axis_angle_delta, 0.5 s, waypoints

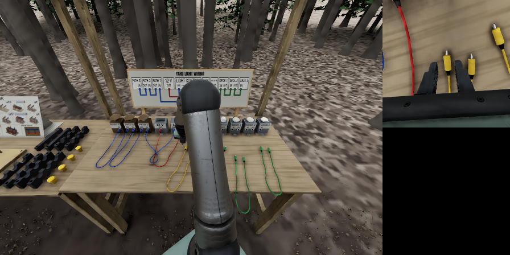R 534 -195 49, 19 -18 -97, -70 -71 0, 26. Head -33 39. Camera 5 104 665, 65 -42 -63, -54 -84 0

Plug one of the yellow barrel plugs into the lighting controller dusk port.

position: -0.1 0.0 -3.3; rotation: 0.04 0.22 -0.98 0.3
head: -0.1 0.0
